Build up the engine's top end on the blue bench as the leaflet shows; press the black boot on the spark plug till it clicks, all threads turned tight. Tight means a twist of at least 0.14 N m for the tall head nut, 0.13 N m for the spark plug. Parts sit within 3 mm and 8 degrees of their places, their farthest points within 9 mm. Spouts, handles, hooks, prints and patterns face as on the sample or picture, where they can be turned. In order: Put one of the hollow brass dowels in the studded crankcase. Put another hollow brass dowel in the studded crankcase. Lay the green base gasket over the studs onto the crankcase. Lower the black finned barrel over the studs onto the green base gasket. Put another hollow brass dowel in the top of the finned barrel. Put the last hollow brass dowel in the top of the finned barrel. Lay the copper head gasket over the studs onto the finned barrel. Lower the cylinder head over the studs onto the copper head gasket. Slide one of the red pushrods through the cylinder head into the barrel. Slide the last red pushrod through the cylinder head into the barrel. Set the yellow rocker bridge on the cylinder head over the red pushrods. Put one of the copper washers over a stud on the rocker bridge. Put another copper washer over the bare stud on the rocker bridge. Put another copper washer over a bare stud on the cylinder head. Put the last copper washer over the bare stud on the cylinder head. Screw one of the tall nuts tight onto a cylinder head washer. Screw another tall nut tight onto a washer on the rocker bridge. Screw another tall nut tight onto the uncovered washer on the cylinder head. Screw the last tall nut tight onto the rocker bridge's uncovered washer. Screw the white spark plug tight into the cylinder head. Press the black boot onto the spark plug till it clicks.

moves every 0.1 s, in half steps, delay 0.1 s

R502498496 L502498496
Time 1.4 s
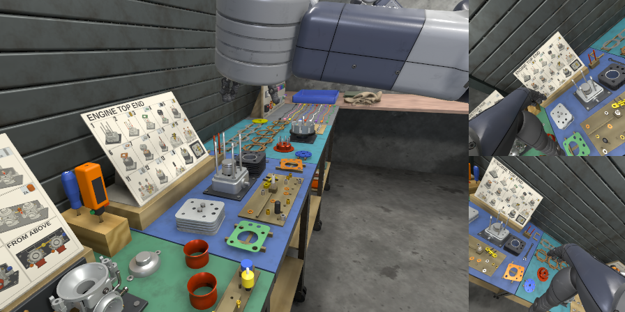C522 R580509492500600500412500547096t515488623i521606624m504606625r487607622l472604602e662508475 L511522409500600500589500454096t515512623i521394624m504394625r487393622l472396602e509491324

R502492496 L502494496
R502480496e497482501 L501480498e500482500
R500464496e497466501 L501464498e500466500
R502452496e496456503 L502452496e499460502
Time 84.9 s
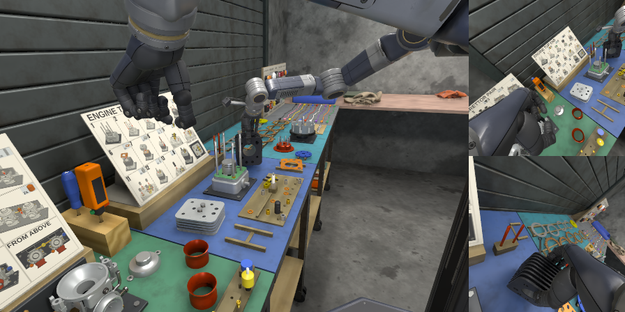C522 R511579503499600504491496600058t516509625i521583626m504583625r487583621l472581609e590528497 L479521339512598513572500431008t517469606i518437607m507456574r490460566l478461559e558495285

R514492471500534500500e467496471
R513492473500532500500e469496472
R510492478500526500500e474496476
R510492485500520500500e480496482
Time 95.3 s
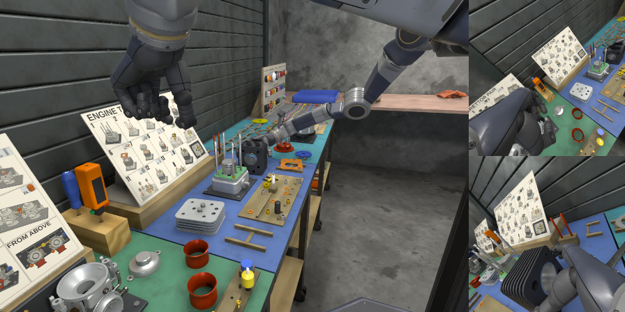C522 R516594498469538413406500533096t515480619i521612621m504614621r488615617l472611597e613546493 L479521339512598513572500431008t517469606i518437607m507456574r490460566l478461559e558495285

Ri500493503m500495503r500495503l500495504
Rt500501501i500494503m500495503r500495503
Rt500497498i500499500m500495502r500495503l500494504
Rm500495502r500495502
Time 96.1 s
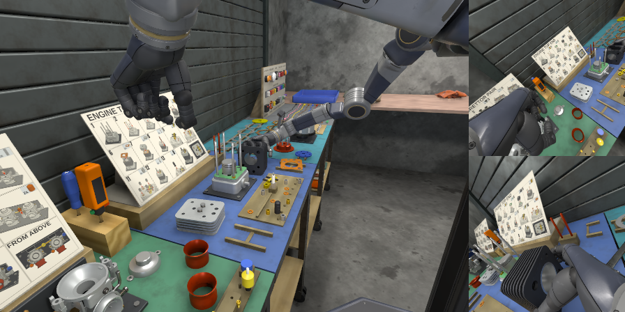C522 R516595498469538413406500533096t515478618i521608623m504602625r488602622l472600605e613546493 L479521339512598513572500431008t517469606i518437607m507456574r490460566l478461559e558495285

Rm500495500r500495500
Rt500501500m501500500r499500500l500501500
Rt500516505i500492502m500496500r500497501l500498501
Rt500533507i500482504m500491501
Rt501545505i499476505m500486501r500493501
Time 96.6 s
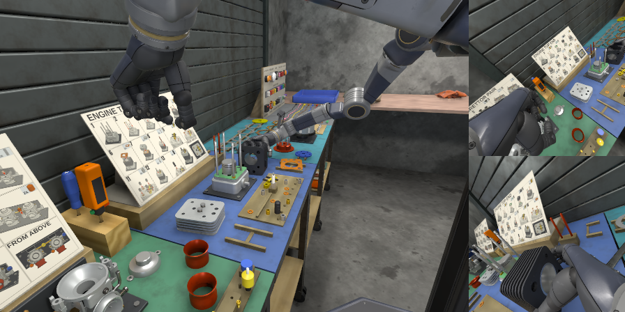C522 R516595498469538413406500533096t515481619i521607623m504600625r487600622l472601604e613546493 L479521339512598513572500431008t517469606i518437607m507456574r490460566l478461559e558495285

Rm500486500
Rt501545503i499475505m500481499l500499501
Ri500474505r500492501
hold
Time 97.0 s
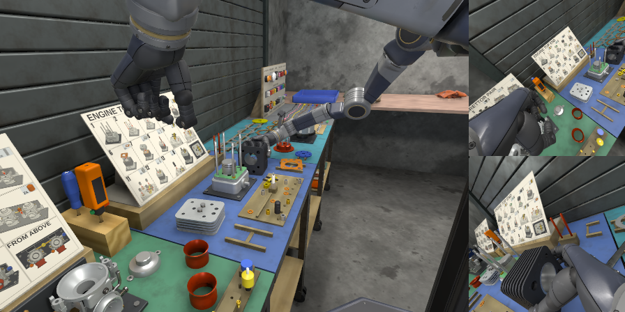C522 R517594498469537413406500533096t515486621i520604624m504600626r487600622l473597606e613546493 L479521339512598513572500431008t517469606i518437607m507456574r490460566l478461559e558495285

Rm500483499r500493501
hold
R502498496504500500500
R501492494510500498500
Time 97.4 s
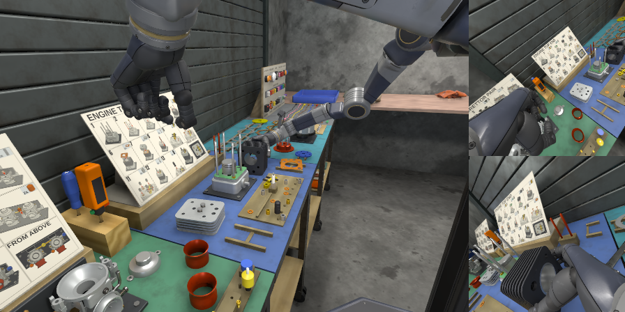C522 R517594498469537412406500533096t515485621i521606624m504599626r487600622l473596606e613546493 L479521339512598513572500431008t517469606i518437607m507456574r490460566l478461559e558495285

R500488491514500493500e529504505
R497486488517500493500t499545502i500470505r501494501e531502506
R496486485521500492500e527502504
R494484484524500492500
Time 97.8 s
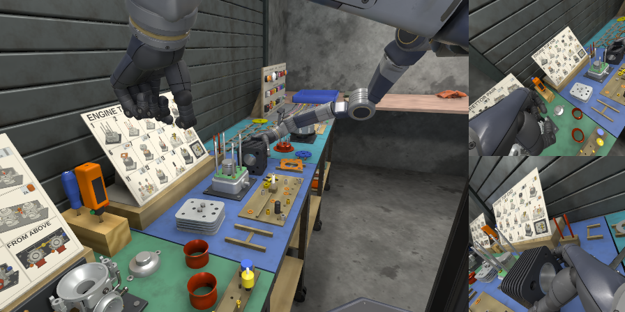C522 R516593497471546416406500533096t516484622i520607624m504600625r487600622l473596606e619547494 L479521339512598513572500431008t517469606i518437607m507456574r490460566l478461559e558495285

R494484484524500492500
R497486483524502492500
R498486486527500491500t497543502m501480500
R499486488529500490500
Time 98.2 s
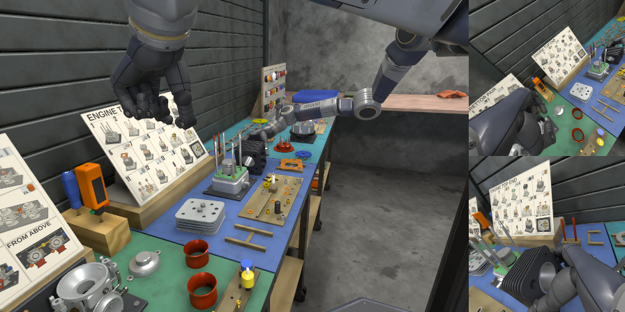C522 R515591494474562426406500534096t517486622i520607623m503602625r487601622l473596606e624547495 L479521339512598513572500431008t517469606i518437607m507456574r490460566l478461559e558495285

R500486491529500490500
R502488496531500491500e504476529
R502490501531500491500
R503492504532498489500
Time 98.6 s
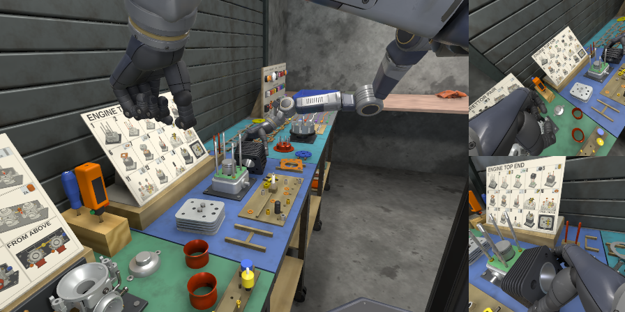C522 R514590491480579442406501534096t516486622i520607624m504601626r487601622l473596606e626543499 L479521339512598513572500431008t517469606i518437607m507456574r490460566l478461559e558495285

R505494504534498490500t495542502m501480499
R505496504534500490500
R503500504531500491500
R503500504531500491500e483484512
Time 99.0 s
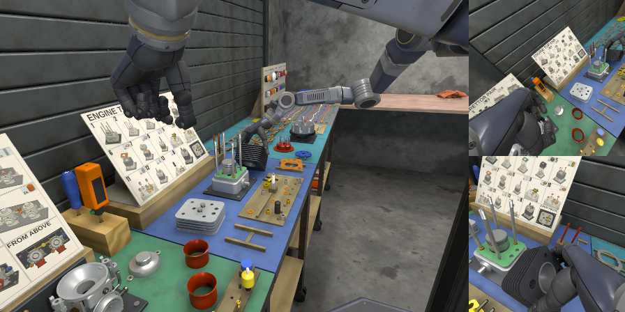C522 R515589493489593464406502534096t516485622i521607624m503601626r487601622l473596606e624538504 L479521339512598513572500431008t517469606i518437607m507456574r490460566l478461559e558495285

R505502504531498491500t495542502i500469505
R504502506531498491500
R504502506531500491500
R504502502530500492500
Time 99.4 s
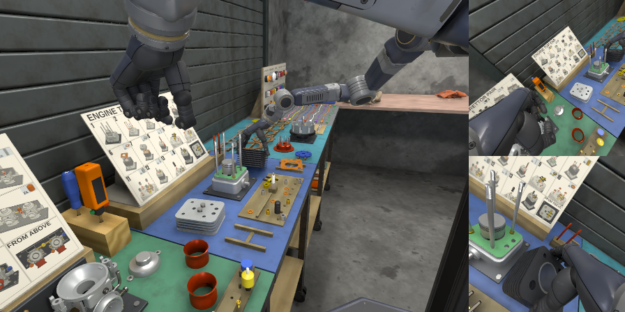C522 R515591495498599487406502534096t514485622i522606624m504602625r487602622l473596606e620536506 L479521339512598513572500431008t517469606i518437607m507456574r490460566l478461559e558495285

R503504499528500493500t498541502i498471505m501479499r500491502
R503504499526500492500
R503504499527500491500e468490498
R501500498524498492500
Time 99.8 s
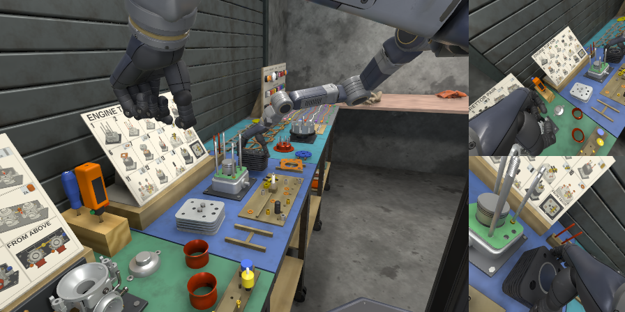C522 R516594496505599509406501534096t514486622i522607624m504602626r488602622l473596606e615536504 L479521339512598513572500431008t517469606i518437607m507456574r490460566l478461559e558495285

R498500495523498493500t498540502i499468505
R499504493520500494500
R500504491519500493500
R500504491516500494500
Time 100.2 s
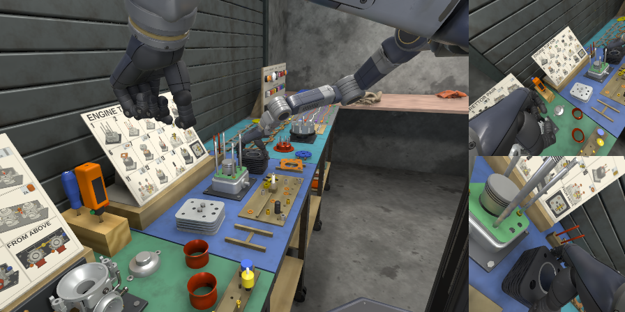C522 R515596496510596526406501534096t515485622i521606624m504602626r488602622l473596606e608535503 L479521339512598513572500431008t517469606i518437607m507456574r490460566l478461559e558495285

R502502492511500496500
Rt498539502r500492501
hold
hold
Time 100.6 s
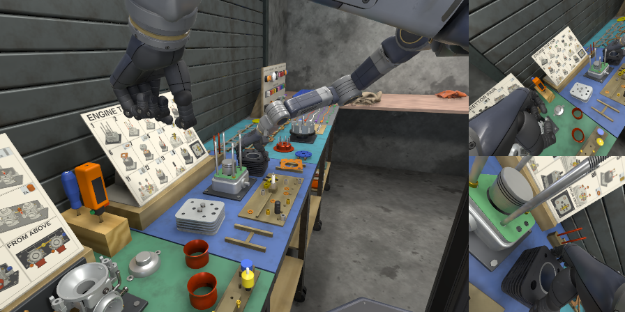C522 R515597494514593534406502534096t514486622i521606624m505602626r488602622l473596606e604535501 L479521339512598513572500431008t517469606i518437607m507456574r490460566l478461559e558495285

R503494499500500500500
Rt499538503
hold
hold
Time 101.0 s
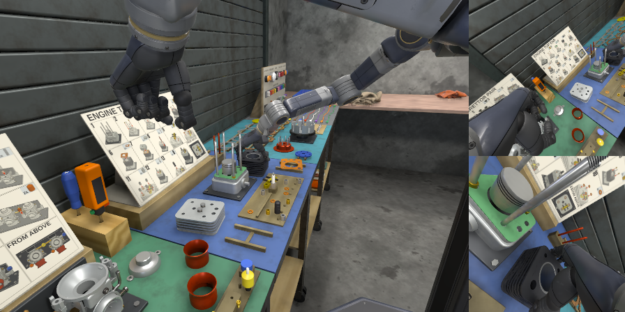C522 R515597494515593533406503534096t514485622i521606624m505602626r488602622l473596606e604534501 L479521339512598513572500431008t517469606i518437607m507456574r490460566l478461559e558495285

hold
R503492499500500500500
hold
hold
hold
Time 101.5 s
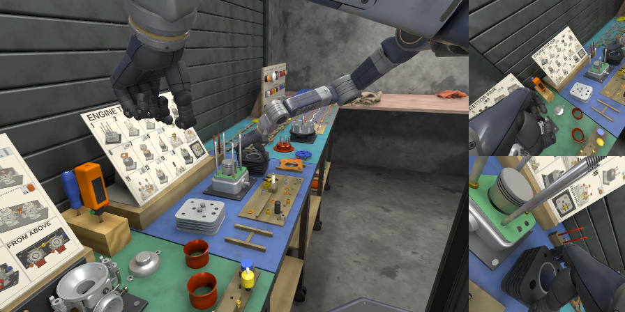C522 R515597494515593532406504534096t515485622i521606624m505602626r488602622l473596606e604534501 L479521339512598513572500431008t517469606i518437607m507456574r490460566l478461559e558495285

R502498501t498529504i499477505m500484500r500494501
R502502501503500504500t499509502i500492502m500495500r500498500
R504504500505500504500t500499500i500501500m500501500r500501500l500501500
Rt500498499i500501499m500502500r500502500l500502499
Rt501497499i500502499m500503500r500503500l500503499
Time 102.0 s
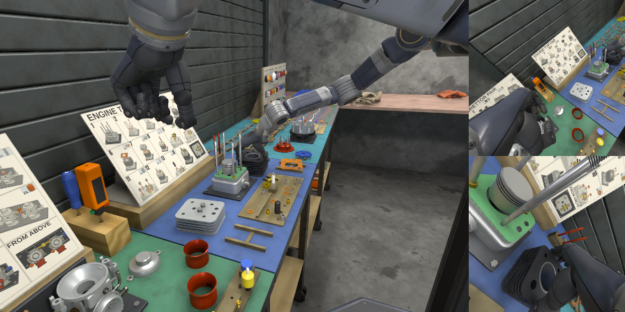C522 R515597495514593533406502534096t514484622i521608623m505603625r488603622l473597606e604535501 L479521339512598513572500431008t517469606i518437607m507456574r490460566l478461559e558495285

R504504500502500501500t501499499i500504497m500504499r500504499l500504498
Rt502495496i500511492m500511494r500511495l499515491
Ri500512491
Rt502496496i500511491m499507496r500508496
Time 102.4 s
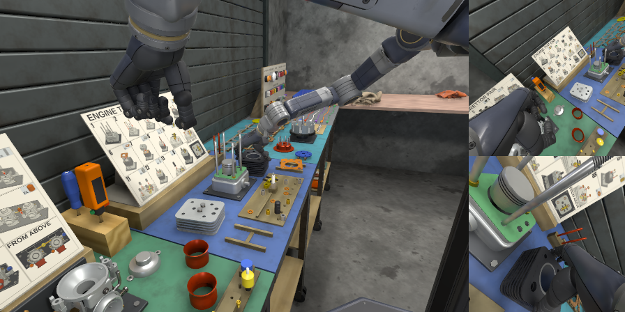C522 R515598495514593535406501534096t514477618i521613621m505608624r488608621l473602603e604535501 L479521339512598513572500431008t517469606i518437607m507456574r490460566l478461559e558495285

Rt501497497i500500499m499503499l500504497
Rt500496496i500494504
Rt500502501l500501499
Rt499505503
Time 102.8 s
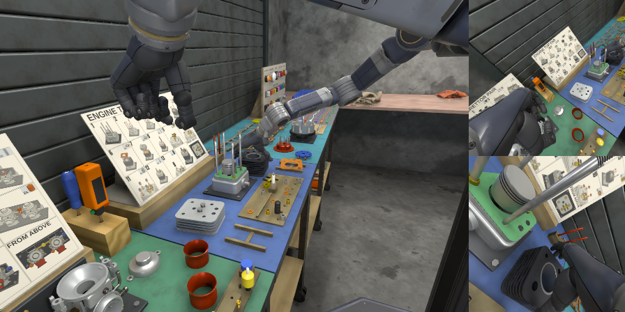C522 R515598495514593535406501534096t516473614i521619616m504615620r488616617l472612596e604535500 L479521339512598513572500431008t517469606i518437607m507456574r490460566l478461559e558495285

Rt497507504
Rt500504502
hold
hold
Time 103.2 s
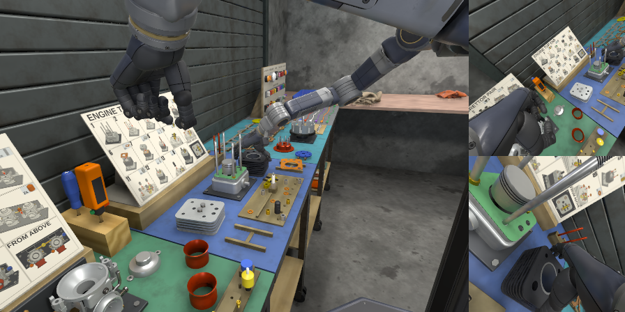C522 R515598494514593535406501534096t514478618i521615619m504615620r488616617l473611598e604535500 L479521339512598513572500431008t517469606i518437607m507456574r490460566l478461559e558495285

hold
hold
R504494502
R504492502
R503494504495500502500
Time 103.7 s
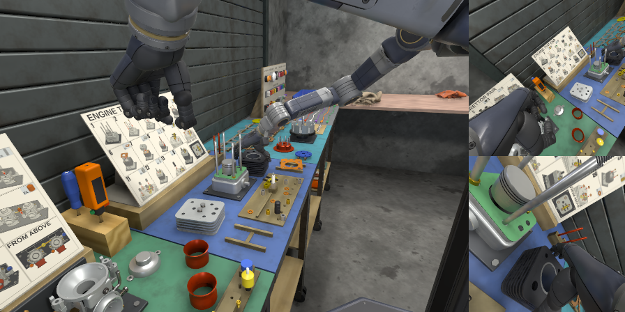C522 R515598495514593535406501534096t515479618i521615619m504615620r488616617l473611598e604535501 L479521339512598513572500431008t517469606i518437607m507456574r490460566l478461559e558495285

R503496504488500506500
R505496504479500508500
R505496509471500510500
R505496509467500513500
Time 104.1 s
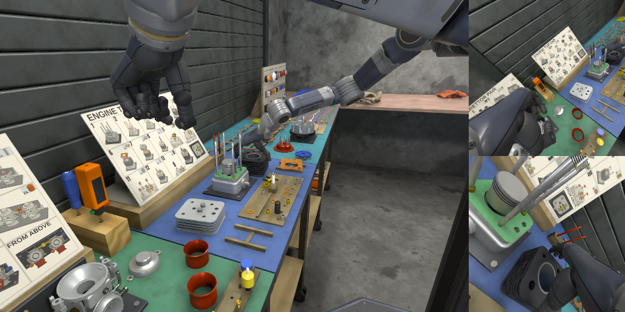C522 R515597495511596526406501534096t515479618i521615619m504615620r488616617l473611598e608536502 L479521339512598513572500431008t517469606i518437607m507456574r490460566l478461559e558495285

R505496509467500513500e537502511
R505494509467500513500e532498511
R506496510467500513500
R506498510467500513500
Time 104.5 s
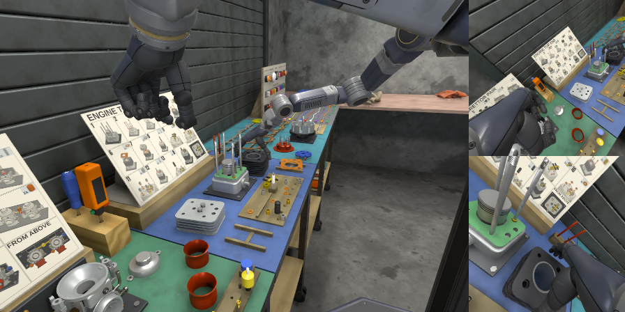C522 R516596496501600501406501533096t515479618i521615619m504615620r488616617l473611598e617536504 L479521339512598513572500431008t517469606i518437607m507456574r490460566l478461559e558495285

R505498509467500513500
R505500509465500512500
R505502509465500512500
R505502509467500513500
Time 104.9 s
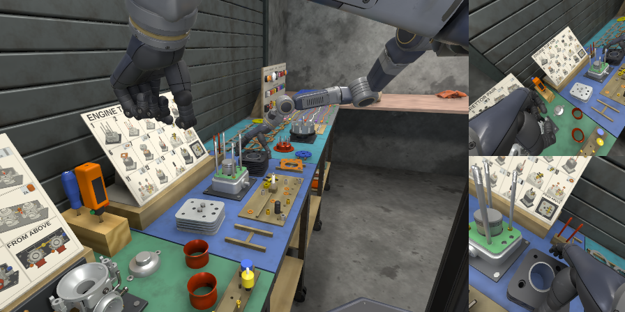C522 R516596497492597476406501533096t516479618i521615619m504615620r488616617l473611598e623538504 L479521339512598513572500431008t517469606i518437607m507456574r490460566l478461559e558495285

R505502509467500513500
R505504509467500513500
R504504506467500513500
R505502504468498511500e491514487
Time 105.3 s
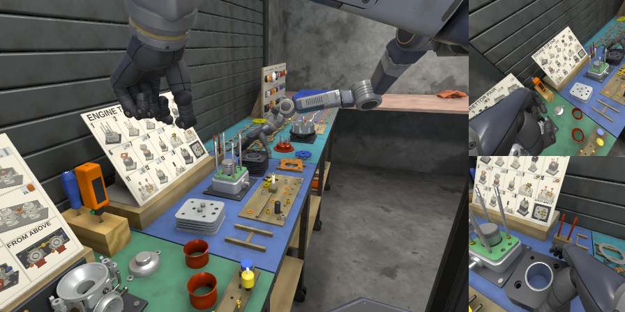C522 R516597498483586452406500533096t516479618i521615619m504615620r488616617l473611598e626541502 L479521339512598513572500431008t517469606i518437607m507456574r490460566l478461559e558495285

R505502504471498510500
R502502505480500508500
R502502501487500505500
R503500499492500503500
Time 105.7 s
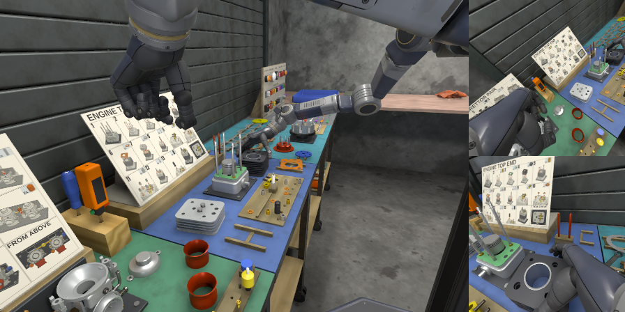C522 R516597499478573436405500533096t515479618i521615619m504615620r488616617l473611598e624544499 L479521339512598513572500431008t517469606i518437607m507456574r490460566l478461559e558495285

hold
hold
R502498501
hold
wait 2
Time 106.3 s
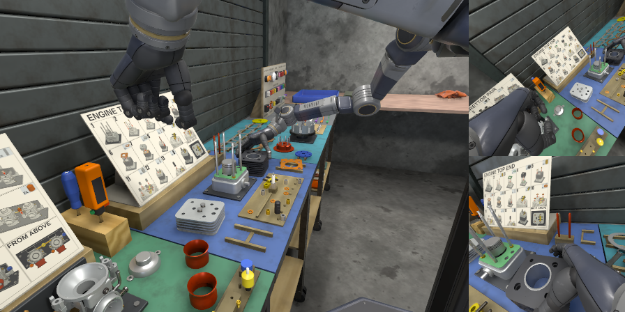C522 R516597499477570433405500533096t515479618i521615619m504615620r488616617l473611598e623544498 L479521339512598513572500431008t517469606i518437607m507456574r490460566l478461559e558495285

R504500502
hold
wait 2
R505498498t500504502i500497502m500495503r500494503l499491506
hold
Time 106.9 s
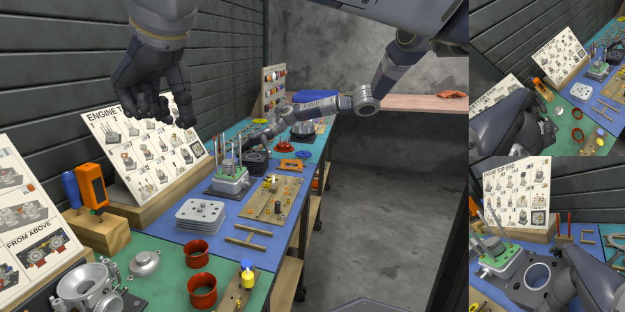C522 R516597499477571433405500533096t515479618i521615619m504615620r488616617l473611598e623544498 L479521339512598513572500431008t517469606i518437607m507456574r490460566l478461559e558495285

R505498498i500496502m500495503r500494503l500492505
Rt500504503i500496503m500495503r500495503l500499500
Rm500495502
Rt499499499i500496502m500495501r500496501l500502499
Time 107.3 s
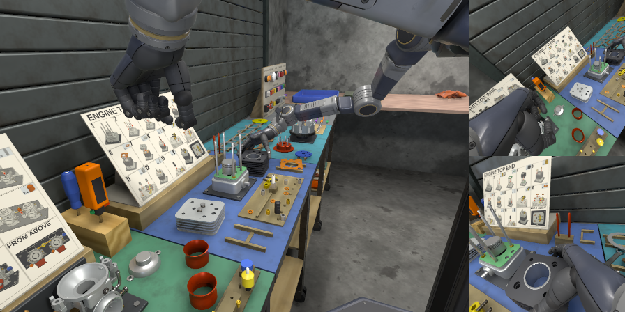C522 R517597499477571433405500533096t516481620i521611622m504609624r488608621l472601604e624545498 L479521339512598513572500431008t517469606i518437607m507456574r490460566l478461559e558495285

Ri500493503m500495501r500495500
Rm500495500r500495500
Rm500494500r500495500
Ri500501500m500495500r500495500
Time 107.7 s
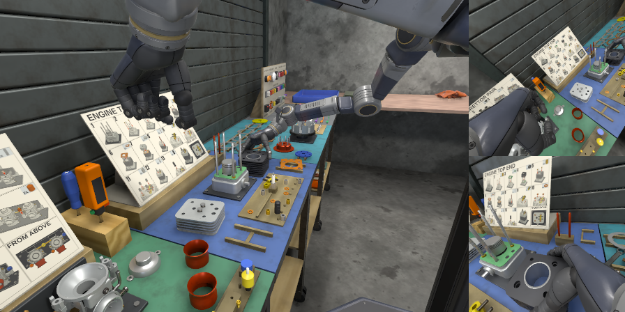C522 R517597498477571433405500533096t515481619i521605624m504602625r488602621l472603603e624545498 L479521339512598513572500431008t517469606i518437607m507456574r490460566l478461559e558495285

Rm500494500r500495500
Rt500508503i500495502m500497501
Rt500526506i499486504m500493501r500496501l500499501
Rt501543505i499477504m500489500r500493501l500498501
Rt501545503i499476504m500485500r500492501
R502500501500502500500l500501499
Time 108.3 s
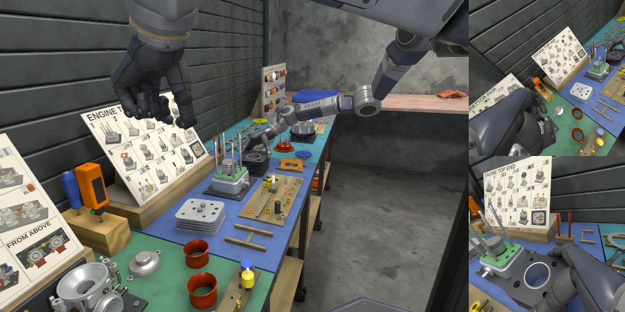C522 R517597498477570433405500533096t515486621i521603625m504600625r488600621l472602604e624545498 L479521339512598513572500431008t517469606i518437607m507456574r490460566l478461559e558495285

Rt500541502i499475504m501483500r500490501
Ri499474504l500503499
Rt498540501i499473504l500503498
hold
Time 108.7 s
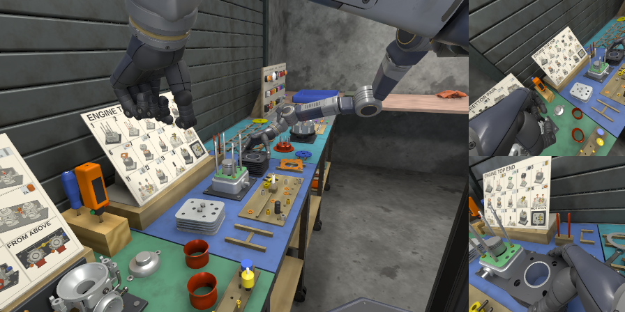C522 R517597499476570433406499533096t517487622i522604625m504601625r487600621l472603603e624545497 L479521339512598513572500431008t517469606i518437607m507456574r490460566l478461559e558495285

hold
R500492500t496539501m501481500r501489502
R500482500
R500476500
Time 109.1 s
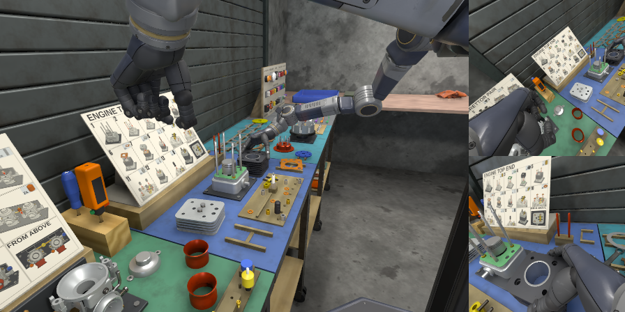C522 R517597498476571433406500533096t517488623i521605624m504603625r487602621l472605601e625545498 L479521339512598513572500431008t517469606i518437607m507456574r490460566l478461559e558495285

R502470501t496538501r502489502
R504476502
hold
R504486502
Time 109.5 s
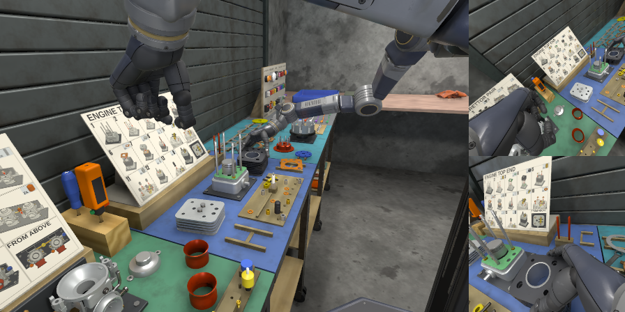C522 R517594499477571433406500533096t512488622i522604625m503604626r487604621l472605601e626544498 L479521339512598513572500431008t517469606i518437607m507456574r490460566l478461559e558495285

hold
Rt504537501i498473504
hold
hold
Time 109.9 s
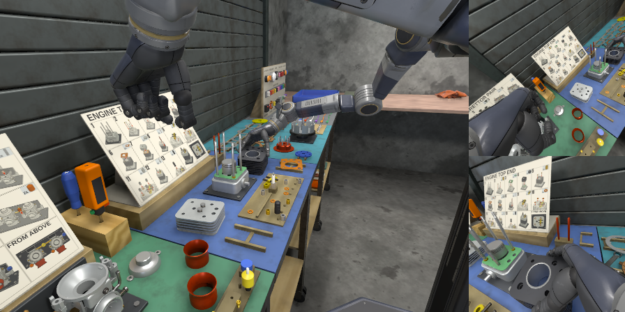C522 R517593499476571433406500533096t510489622i522604625m503604626r487604621l472605601e626544499 L479521339512598513572500431008t517469606i518437607m507456574r490460566l478461559e558495285

R503490499t504536501i497473504
R504490497
hold
R504492500
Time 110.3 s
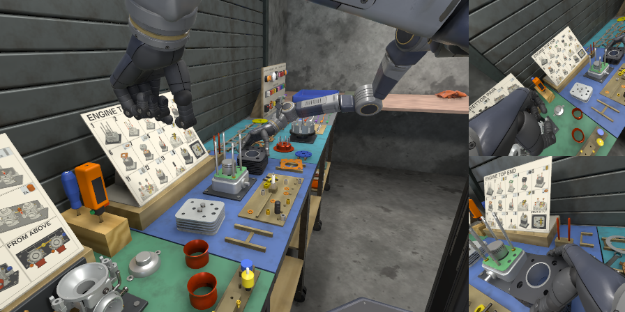C522 R517593498476571433406500533096t513489623i521604625m502604626r487604621l472605601e626544499 L479521339512598513572500431008t517469606i518437607m507456574r490460566l478461559e558495285

hold
hold
R504490502497500501500
R504488502495502502500
